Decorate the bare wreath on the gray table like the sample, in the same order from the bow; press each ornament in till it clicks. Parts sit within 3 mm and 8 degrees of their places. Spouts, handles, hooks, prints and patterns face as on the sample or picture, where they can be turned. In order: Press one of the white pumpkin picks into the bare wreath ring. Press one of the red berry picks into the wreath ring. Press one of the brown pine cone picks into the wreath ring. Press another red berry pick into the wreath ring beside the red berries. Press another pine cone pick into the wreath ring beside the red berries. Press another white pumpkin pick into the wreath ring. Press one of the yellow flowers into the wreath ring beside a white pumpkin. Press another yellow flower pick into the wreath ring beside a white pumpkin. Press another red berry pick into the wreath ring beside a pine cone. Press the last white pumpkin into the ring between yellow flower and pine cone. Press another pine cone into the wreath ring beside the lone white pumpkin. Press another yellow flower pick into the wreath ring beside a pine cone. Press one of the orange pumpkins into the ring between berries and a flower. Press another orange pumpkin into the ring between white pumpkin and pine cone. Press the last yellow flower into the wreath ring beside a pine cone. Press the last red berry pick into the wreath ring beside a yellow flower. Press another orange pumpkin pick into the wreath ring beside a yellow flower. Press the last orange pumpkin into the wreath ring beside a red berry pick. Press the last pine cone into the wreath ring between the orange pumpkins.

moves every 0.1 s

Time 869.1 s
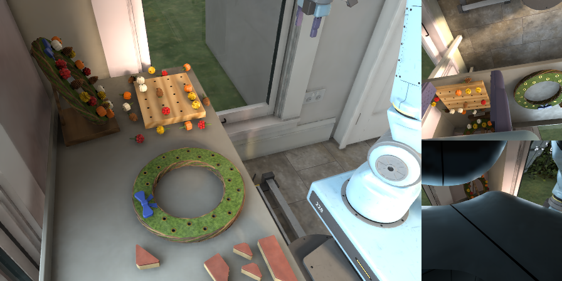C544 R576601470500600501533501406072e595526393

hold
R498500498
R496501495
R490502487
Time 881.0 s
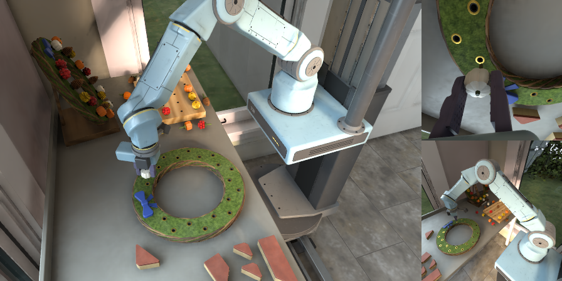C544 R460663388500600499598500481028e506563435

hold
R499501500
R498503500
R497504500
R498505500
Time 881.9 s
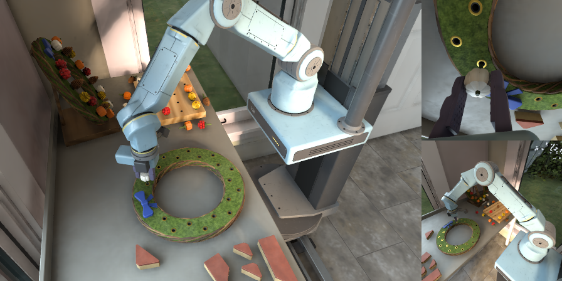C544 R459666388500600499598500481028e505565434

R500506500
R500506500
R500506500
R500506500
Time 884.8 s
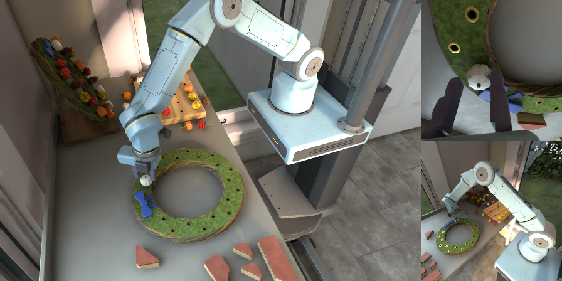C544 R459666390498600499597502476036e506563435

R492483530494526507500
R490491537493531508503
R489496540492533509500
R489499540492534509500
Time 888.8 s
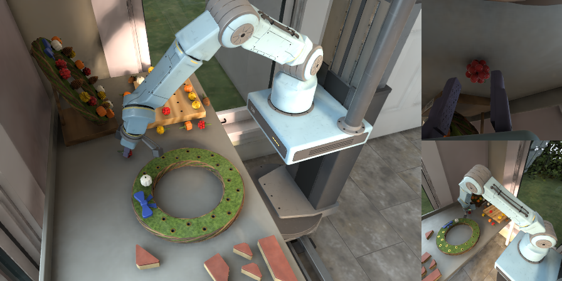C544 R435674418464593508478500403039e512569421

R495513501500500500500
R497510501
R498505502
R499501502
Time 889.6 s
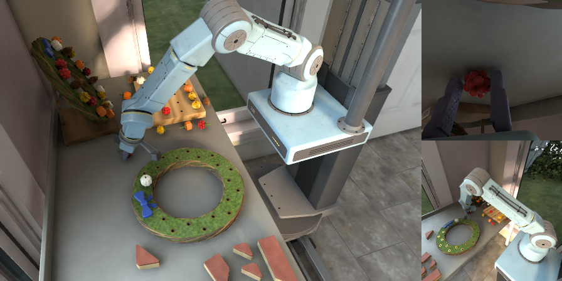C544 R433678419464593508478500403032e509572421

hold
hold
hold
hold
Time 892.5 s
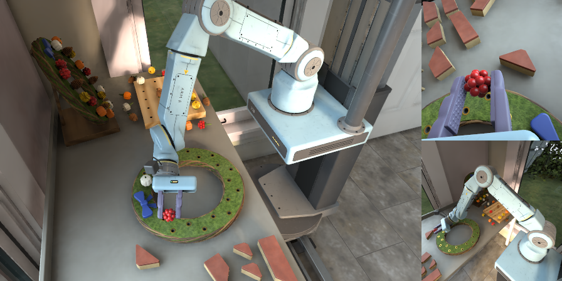C544 R473659350500538408400500500029e499570437

R502513496497502498500
R500505500
R500502500
hold
hold
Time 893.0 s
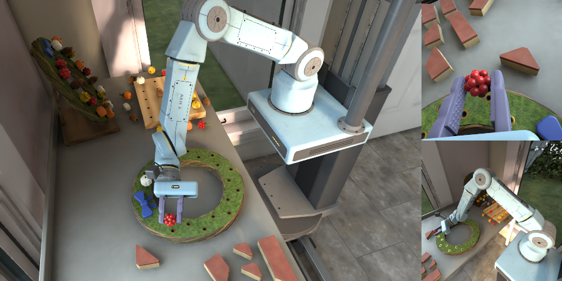C544 R473661350499537407400500501029e497574435

R501501500
R501502501
R502504501
R501505501
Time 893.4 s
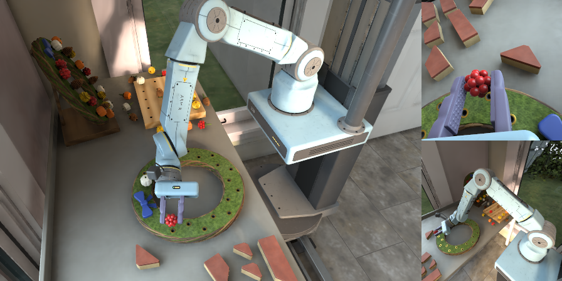C544 R474663350500537407400500500029e497574435

R501506500
R500506500
R500505500
R500505500
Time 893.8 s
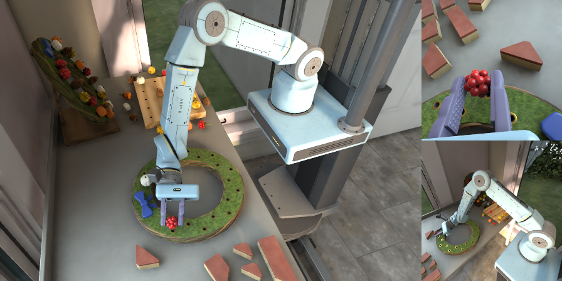C544 R474665350500537407400500500029e496576435

R500506500
R500506500
R500506500
R500506500
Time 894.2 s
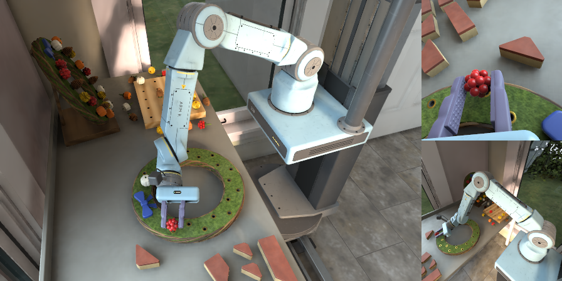C544 R474668350500537407400500500029e495578434

R500506500
R500505500
R500505500
R500506500
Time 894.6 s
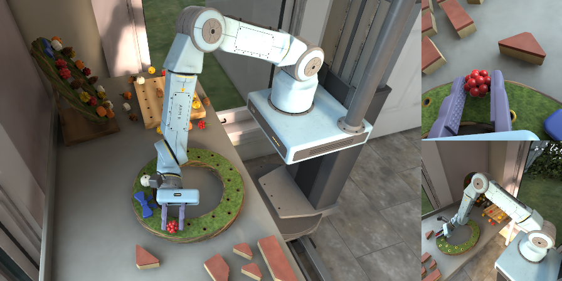C544 R474670350500537407400500500029e495580433

R500506500
R500506500
R500508500
R500509500
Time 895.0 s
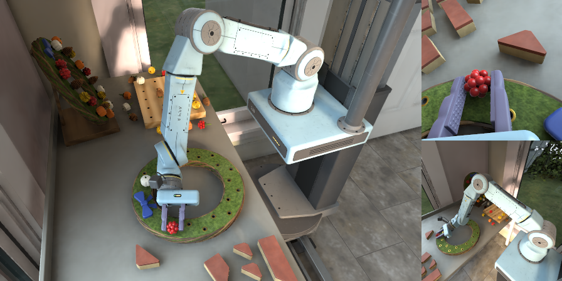C544 R474671350500536407400500500029e494581433

R500512500
R500514500
R500501500501500500500
hold
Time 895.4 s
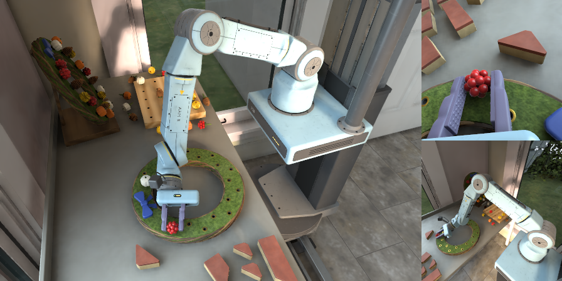C544 R474671350500536407400501500029e494581434

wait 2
R500501500
hold
R500501500502500501510
R500501500502500501507
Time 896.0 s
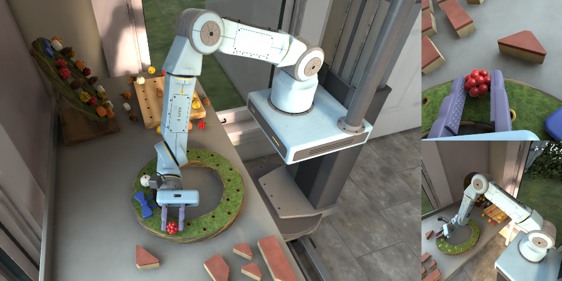C544 R474671350500536407400501500029e494581433

R500501500501500500500
hold
hold
R499498500
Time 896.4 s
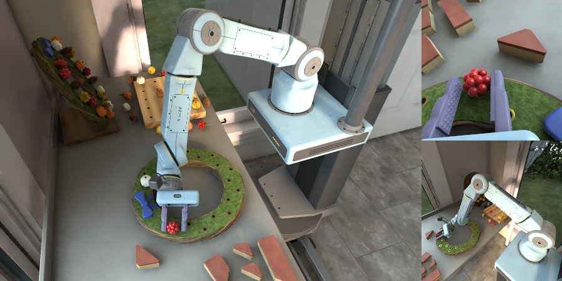C544 R474671350500537407400501500037e494581433

R498496500
R498493500
R500485503
R502474508501500500500
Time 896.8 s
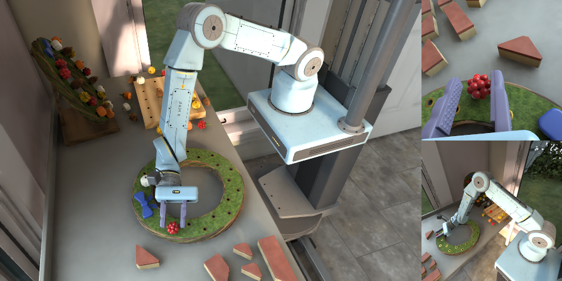C544 R473666351500537407400501501037e495578434

R503473523504498501500
R505481544508496502500
R506489558511496503478
R507493561512495503500
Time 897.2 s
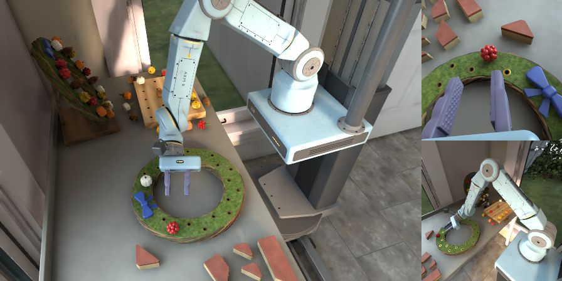C544 R476658371503549413400497496032e500563444

R507496562512495502500
R507498564512495502500
R508499563511495502500
R508499562511495502500
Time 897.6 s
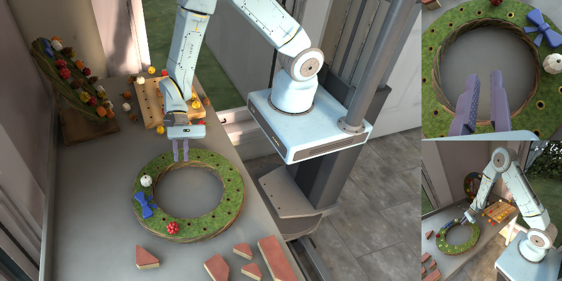C544 R479657395506561421401496489015e506552457

R507500563512495502500
R507501563512495503500
R507501564512495503500
R507502564512495502500
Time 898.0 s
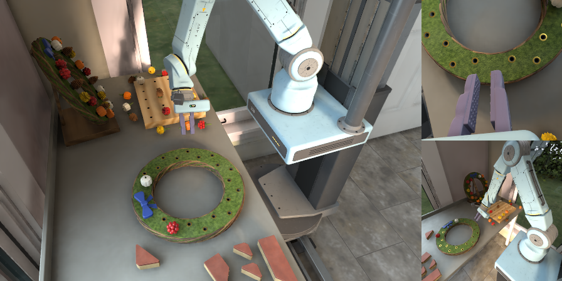C544 R482656426509576435402494480015e512545466

R507503565512495502500
R507503565512495502500
R507503564512495502500
R506504563512495503500
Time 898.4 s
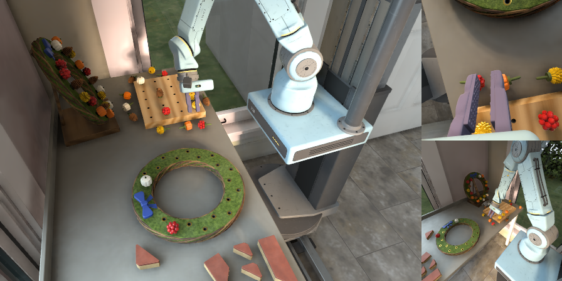C544 R486657453510586450404495472015e517540474

R506505565512495503500
R507506566512495502500
R507508564512495502500
R506510564513495503500
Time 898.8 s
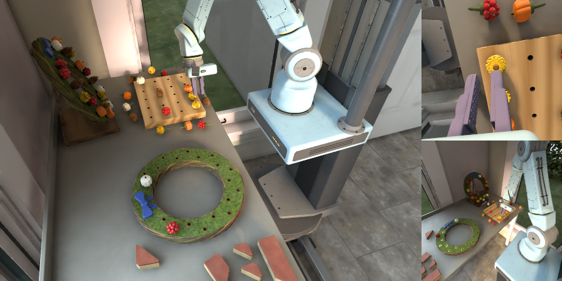C544 R489659478510593464406497466015e518539481

R506512559512495502500
R505515550510496502500
R504515535507497501500
R503512518504499501500
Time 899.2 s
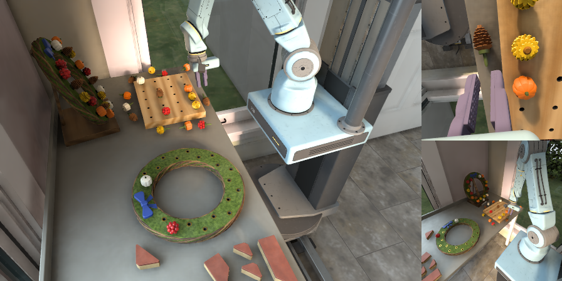C544 R491665499509597477408499460015e515542487

R501508507
hold
hold
hold
R500509497500500499500
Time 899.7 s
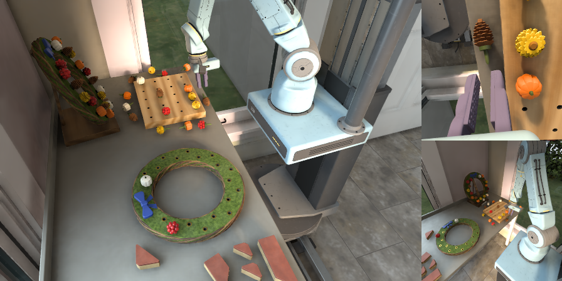C544 R492667500508597479408499460015e514543488

R500517495499500498500
R500518496
R501516497
R502513497
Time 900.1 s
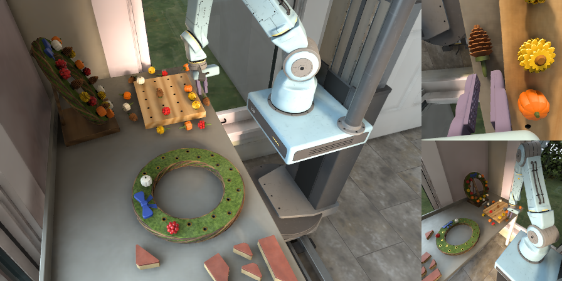C544 R492673499510597478408500460015e508548490

R502510497
R502505499
R502502501
hold
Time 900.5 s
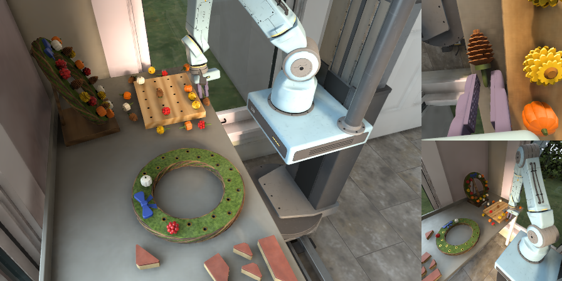C544 R493677498510597478408500460015e506549492

hold
R500500500500500500485
hold
hold
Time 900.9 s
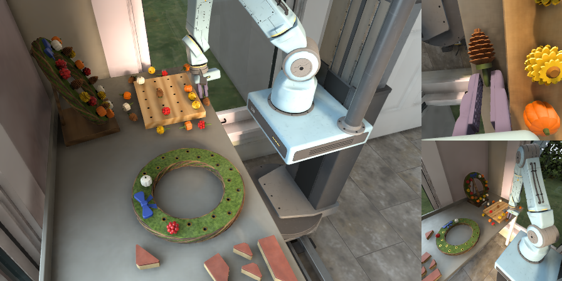C544 R493677498510597478408500460006e506549492

hold
hold
hold
hold
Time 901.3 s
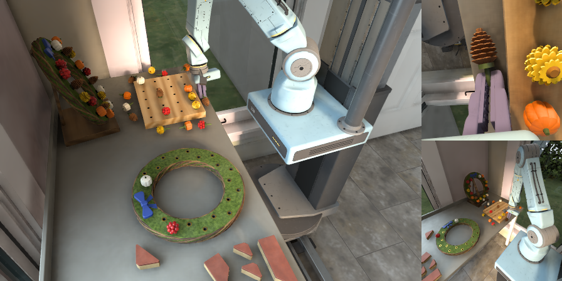C544 R493677498510597478408500460004e506549492

hold
R500496499
R500490499
R500478499
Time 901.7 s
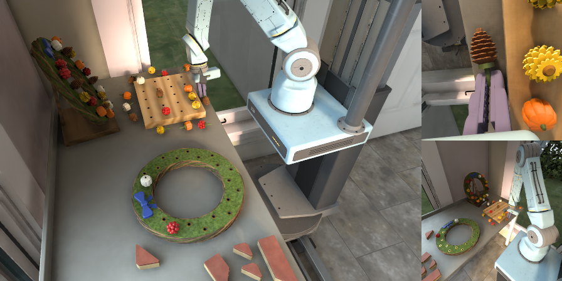C544 R493675498510597478408500460004e508548491

R497467496500501500500
R487464482500505500500
R476466468500508500500
R469475458500511500500
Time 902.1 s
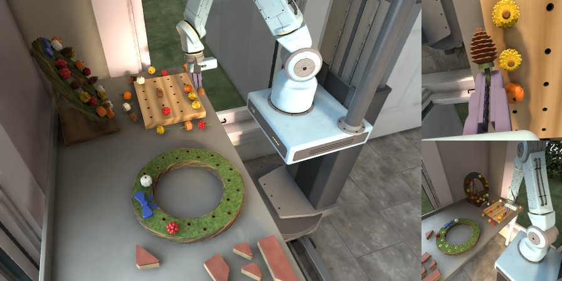C544 R489662493509597478406500465004e518539480

R466483453500512500500
R465492452500513500500
R463497450499513500500
R464503451499513500500
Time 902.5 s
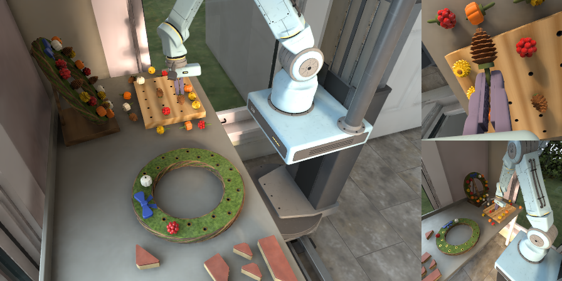C544 R472655470504597477401501485004e517541467

R464507451500513500500
R465511453500513501500
R464516453500513501500
R466523457500512500500
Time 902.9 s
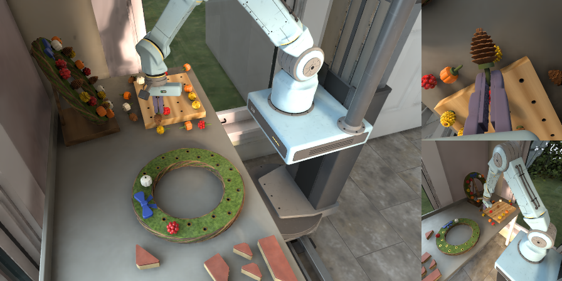C544 R456660449499597476400500505004e511549453

R470530461499511500500
R478533471499508501500
R486533482500505501500
R493525492
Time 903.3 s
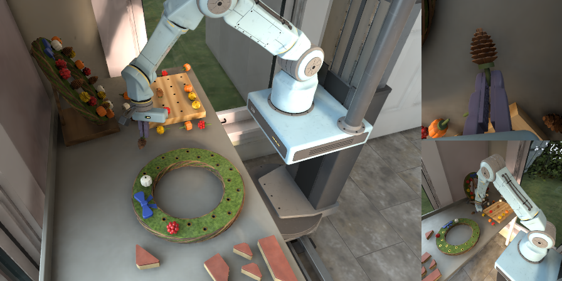C544 R446671436497597476401500516004e502562443

R497514498
R499505501
R500502500
hold
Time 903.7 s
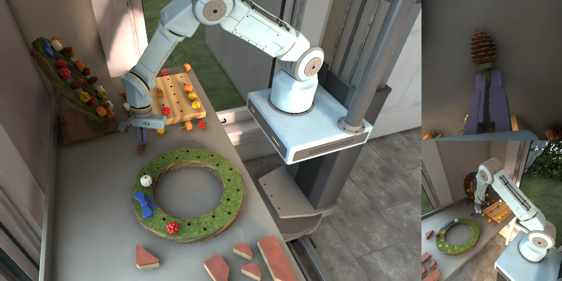C544 R445677435496597476402500517004e500565442

hold
R500500500500500500510
R500500500500500500507
hold
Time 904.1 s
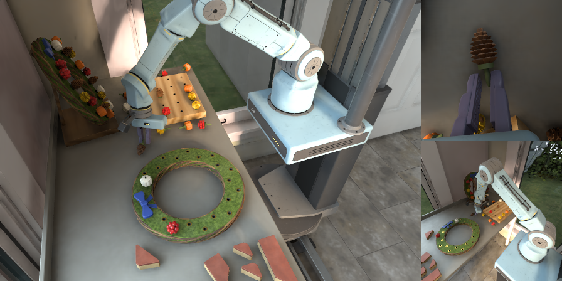C544 R445677435496597476402500517013e500565443

hold
hold
R499499501
R498498501
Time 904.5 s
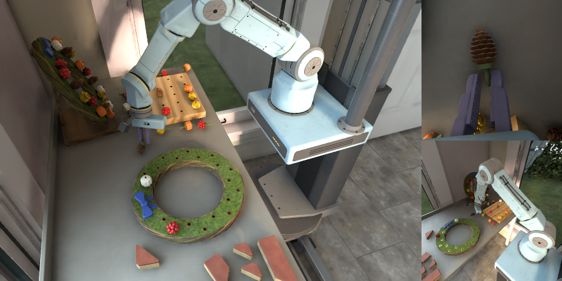C544 R445677435496597476402500517013e500564443

R498495500
R499492499501500500500
R499486497505500499500
R498481495511500498500
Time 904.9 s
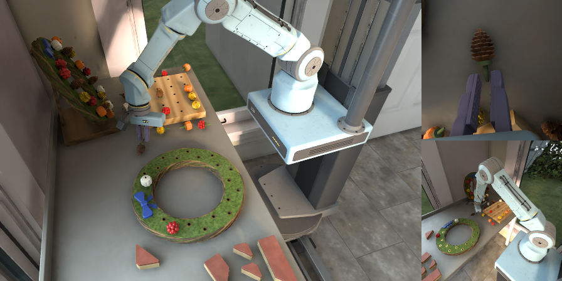C544 R444673435496598479402500517013e502563440

R497484491518500497500
R496490489524501496523
R495495487526501495500
R495496487527500496500
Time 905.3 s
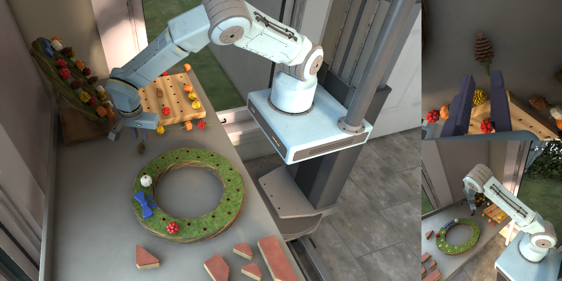C544 R443667430502599510402500518026e509571422

R495498488527500496500
R495500488527500496500
R495503490525500496500
R496506492522501496500
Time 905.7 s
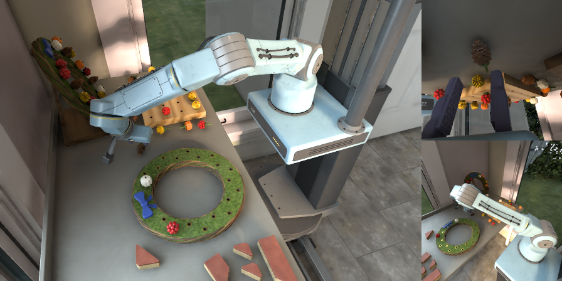C544 R440667425508587548402500518036e511589408

R498508496515501497500
R499508500508500499500
R500505501
R500502500
